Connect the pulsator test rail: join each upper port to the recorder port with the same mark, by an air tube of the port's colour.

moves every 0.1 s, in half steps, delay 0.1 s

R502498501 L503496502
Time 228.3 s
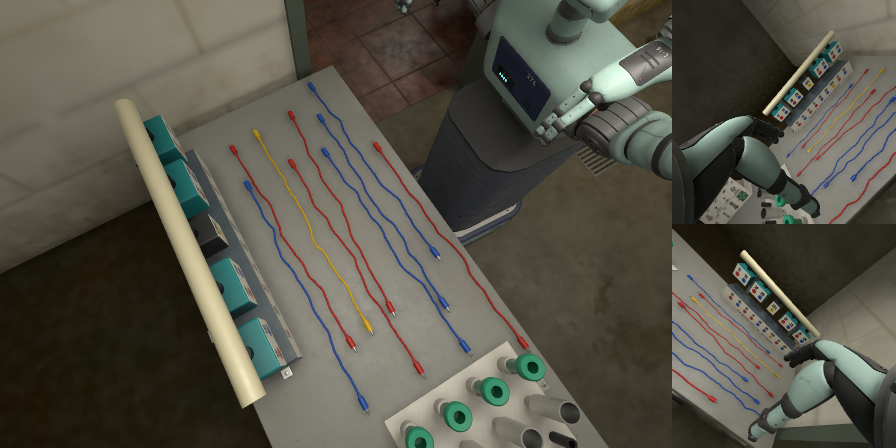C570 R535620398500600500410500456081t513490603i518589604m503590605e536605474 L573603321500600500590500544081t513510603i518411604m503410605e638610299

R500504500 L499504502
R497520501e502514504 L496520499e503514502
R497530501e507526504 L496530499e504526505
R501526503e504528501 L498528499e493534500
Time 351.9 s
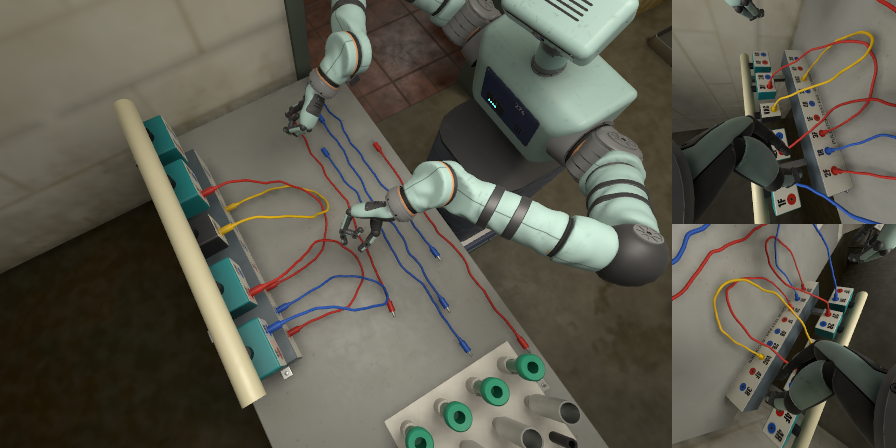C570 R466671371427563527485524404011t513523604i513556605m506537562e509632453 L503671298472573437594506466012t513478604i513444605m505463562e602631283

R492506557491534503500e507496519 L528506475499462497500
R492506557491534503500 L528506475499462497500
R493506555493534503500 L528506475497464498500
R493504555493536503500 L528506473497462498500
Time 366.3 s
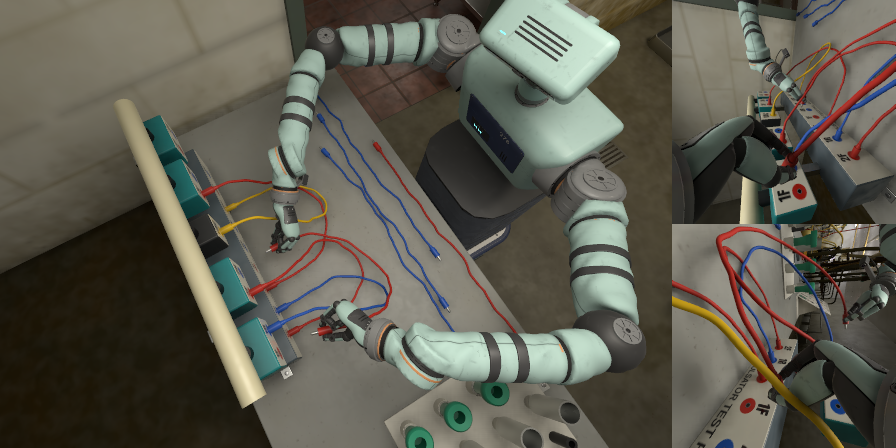C570 R458705307446575461550490414004t512528604i514550605m506538552e488662413 L488674258439575474549510414003t506472604i514451605m505462553e598647253

R492558495 L477524487e466532504
R490540493 L471518486e457538508
R488524492 L466514483t504486495i502512496e451538513
R488514492 L469512485e454532515
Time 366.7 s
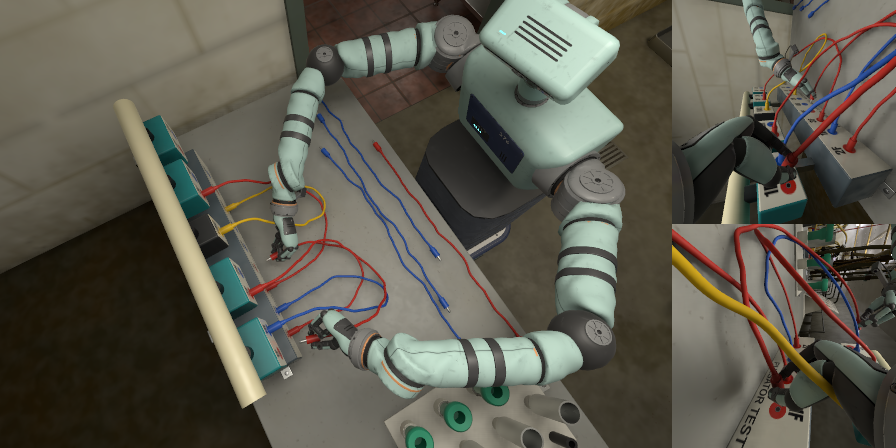C570 R455718305446575461550490414004t512528604i514550605m506538552e488671410 L482680254439575474549510414003t506472604i514451605m505462553e592653254

R493510496 L479508491t504484495i502514495e465524513
R498502499 L491502496t505483494i502518493e477518509
Lt505489497i501512496e487512506
R503496502
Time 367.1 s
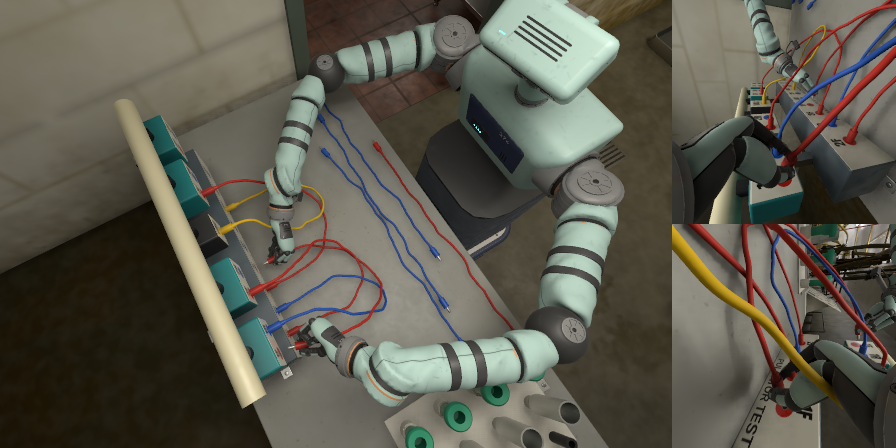C570 R453720303446575461550490414004t512528604i514550605m506538552e489675408 L478682252439575474549510414001t505470603i513451606m505462553e586658256

hold
hold
R494494498 L496498499
R487492494 L492498495
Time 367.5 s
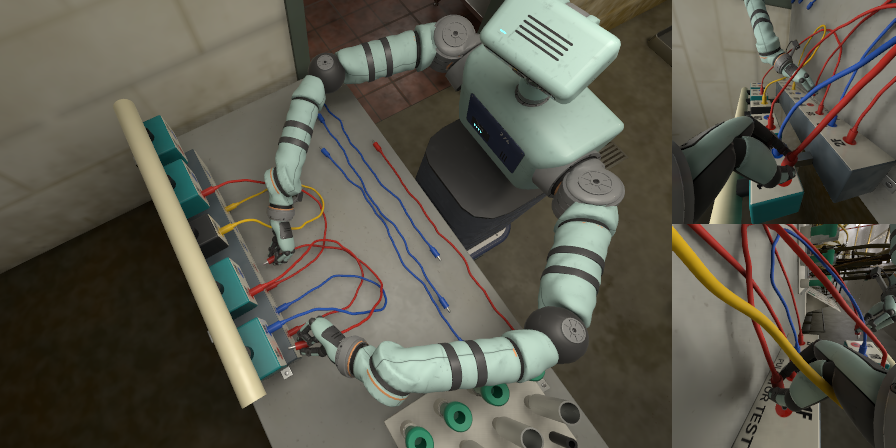C570 R453720303446575461550490414004t512528604i514550605m506538552e489675408 L478682252439575474549510414002t506471603i514450606m505462553e585658256

R486492493 L490496493
R487492494 L489496495
R489494495 L491496496
R491494496 L491496499
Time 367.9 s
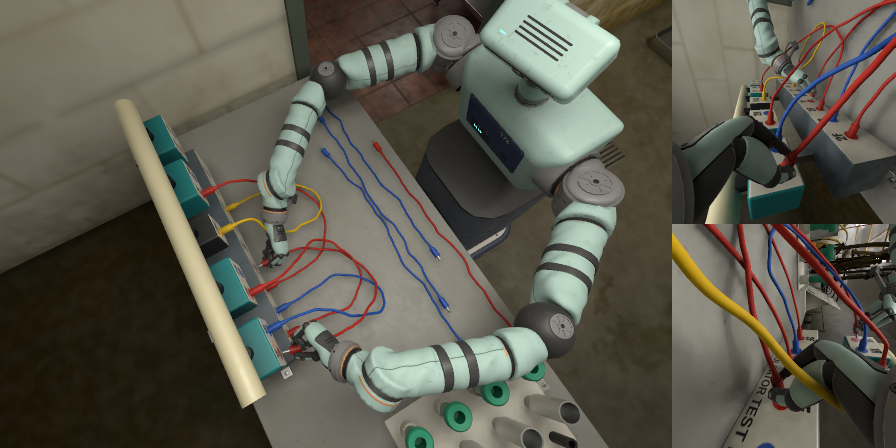C570 R449719301446575461550490414004t512528604i514550605m506538552e490677404 L475682250439575474549510414002t506471603i514450606m505462553e582659258

R495492497 L492494505e480512513
R498492499t501511497 L496492509e485512509
Rt501514496i502488496 L497494508
Rt501516495i502486495 L497494508
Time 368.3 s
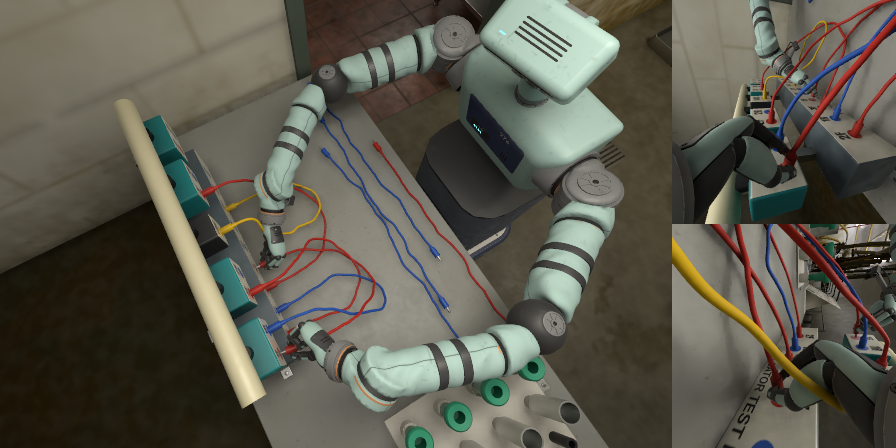C570 R448719300446575461550490414004t514528604i514550604m506538552e490678402 L473681250439575474550510414002t507471604i514450606m505462553e579660259

Rt501518493i502483493 Lt502487496i501514495
Rt501520492i503480492 Lt502485495i502516494
Rt501522490i504478490 Lt502482493i503519492
Lt503480492i504521491
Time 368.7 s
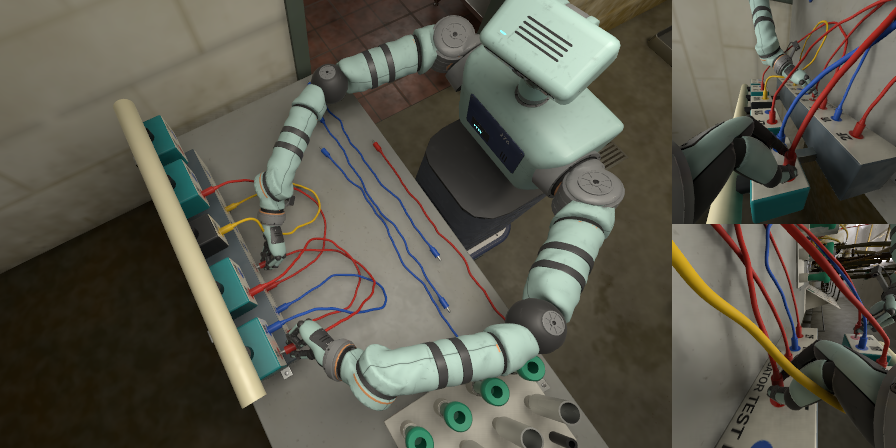C570 R448719300446574461550490414002t514529604i513550605m506538552e490678402 L473681251439575474550510414003t508472604i513451606m505462553e579660260

Lt503477490i504524488
R496496502 L496498502t503476490i504525488
R493496500 L492498502i504524488
R489496498 L488498500t504476490
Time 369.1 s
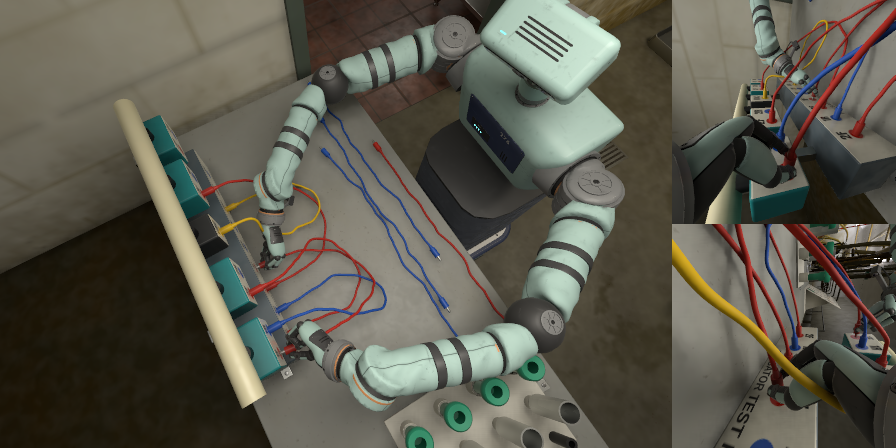C570 R448719300446574461550490414002t515530604i515551605m506538552e490678402 L472681250439575474550510414002t507471604i515452606m505462553e578660260

R488498500 L487498498
R488500500 L487500501
Li502521490
hold
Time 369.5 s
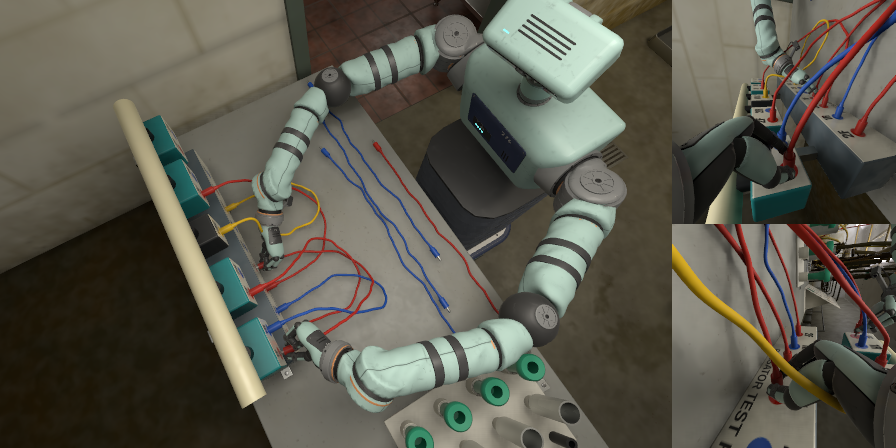C570 R447719300446574461550490414002t516530603i515551605m506538552e491679400 L471681250439575474550510414001t504471603i515454605m505462553e575661262

hold
hold
Lt510476491
hold
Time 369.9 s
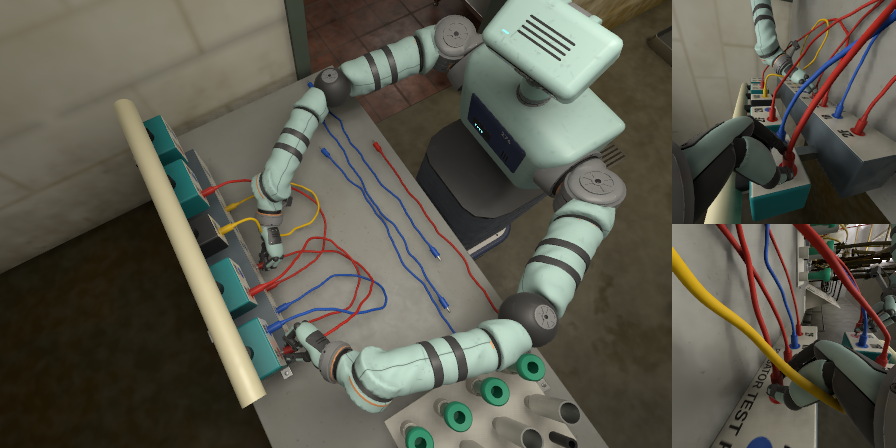C570 R447718300446574461550490414002t516530603i515551605m506538552e491679400 L471681250439575474550510414000t503471603i516454605m505462553e575661262

hold
hold
R497498501t499520492i502479491 L497498501t506485495i501512495
R500498500t499512496i501487495m500499503 L499498502t501497499i500502499
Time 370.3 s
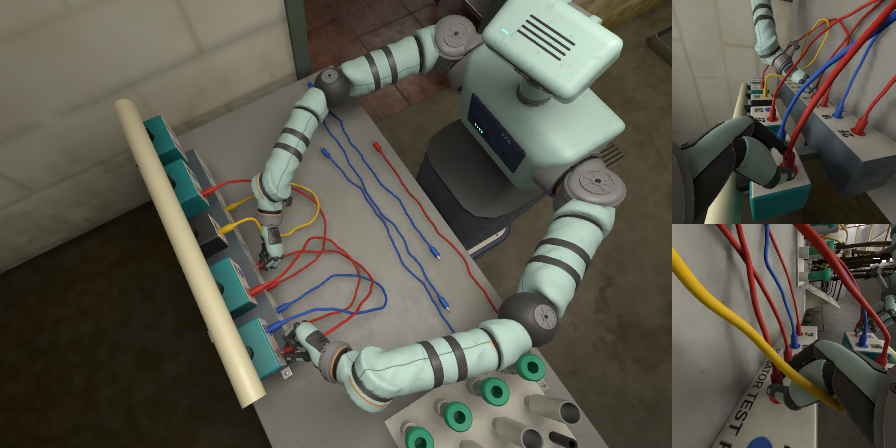C570 R447718300446574461550490414002t516530604i515551605m506538552e491679400 L471681250439575474550510414001t504471603i516454605m505462553e575661262

Rt497500500i499499499m500499505 L501498503t500501500i500499500
R502496504t497494501i498504501m500498507 L502498504t500501500
R509496508499502502500t497494501i498505501m500499507 L510498507498500503500t500502500i500499500
R520496513498502503500t497494500i498504500m500500503e493486522 L522496514497500505500t500502500i500499500
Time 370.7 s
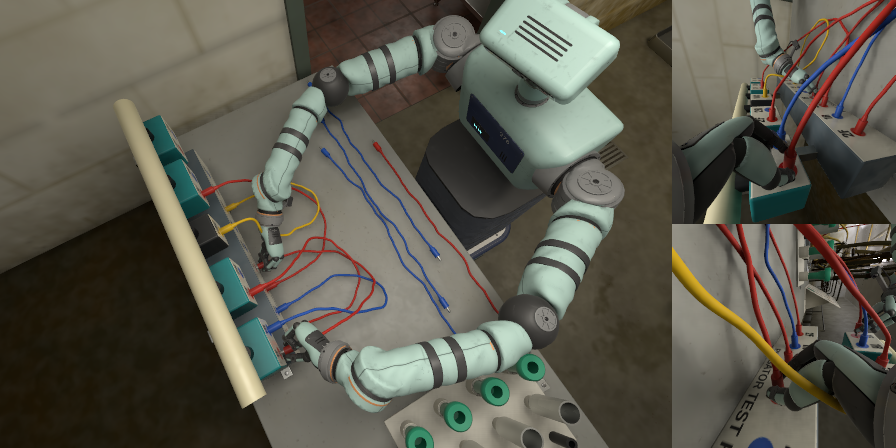C570 R447719300446574461549490414006t514527604i513553605m506536558e491679401 L471681250439575474550510414004t504474604i516451606m505462553e576661261

R530494517497500505500i499502500m499500502e492484523 L528494519496500507500t503504500i499494499m500501503
R528494519497500505500t499504500i500495500m499501502e495488523 L527494518496500507500t510496500i498502499m500501510
R520498513t501505499i501496499e498498511 L518498512t509488498i499510497m500501507
Rt502513497i502489496m500501499e500504500 Lt507480495i501518494m500500502
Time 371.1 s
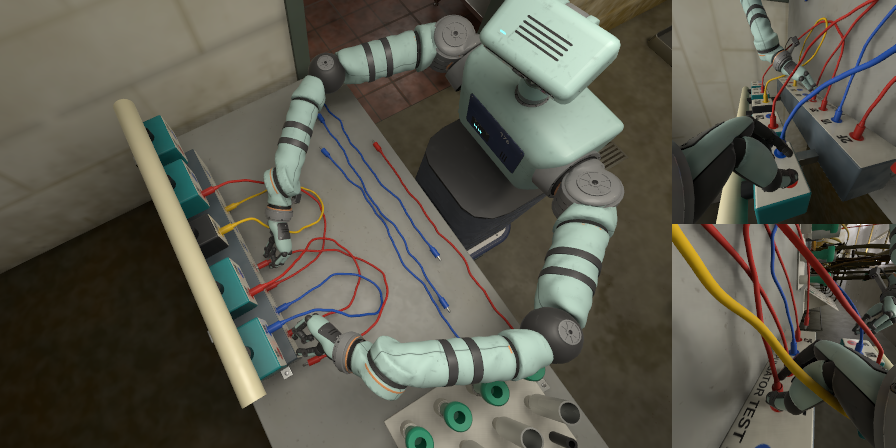C570 R452718303443571459549490413007t512525604i513553606m505536562e489674408 L476681253436571471550510414002t511472604i514452605m505464560e586660256

Rt501503500i501497500m500500501 Lt502498501i499499501m500500503
R502498501t501504499i501495499m501500500 L499496502t501500500i500499500m500500502
R500494500t501510496i502488496m500500498 L499494502t502491497i502508497m499500500
R498494499t502520491i503479490m500500497 L497494501t500503501i499496501m500500501
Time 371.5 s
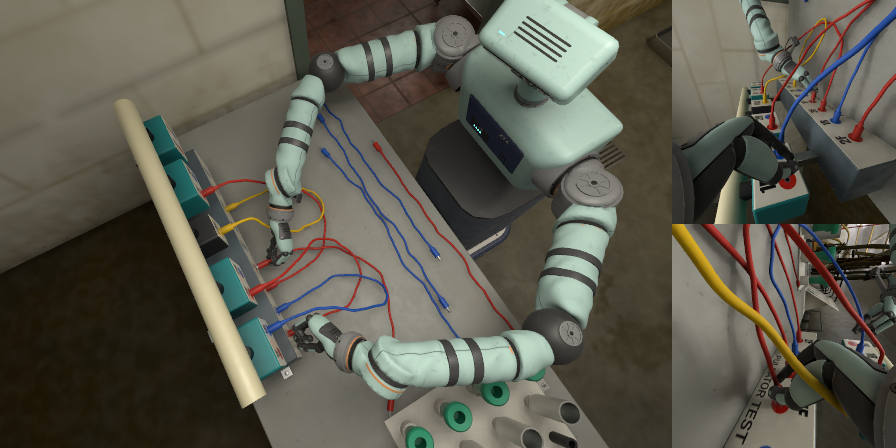C570 R452719303443572460549490413000t513530604i514548605m505537562e488674407 L476681253436571471549510414000t513467603i514455604m505464562e585661256

R496496499 L496496499m500500501
R494498498i503481491m500500497 L495498497i499494502
R489498498 L493500496i499497501
R485500497m500500497 L490500493t500498500i500501500
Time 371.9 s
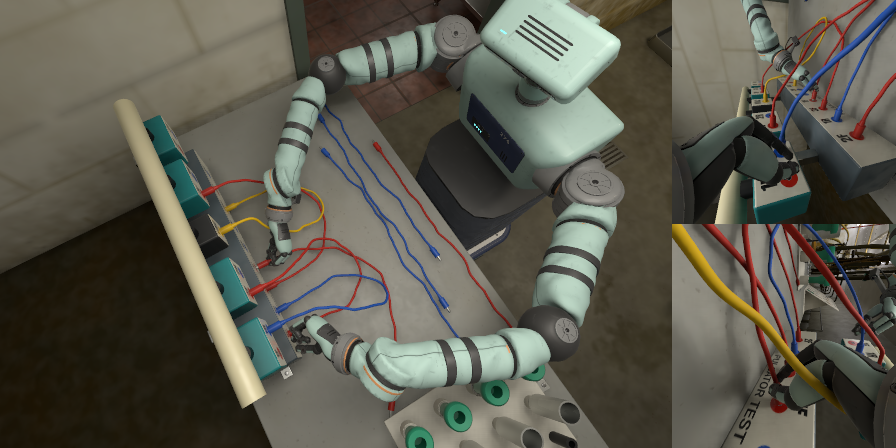C570 R451719302444572459549490414000t514532603i515547604m505537558e489675406 L475681252436571472549510414000t513470604i514451605m505464562e584661257

R482500495 L489500495t500496500i500505500
R480500494 L489500495
R477502495t501519492m500500498 L492502495t500496500i500505500
R476502496 L492504495t500496500
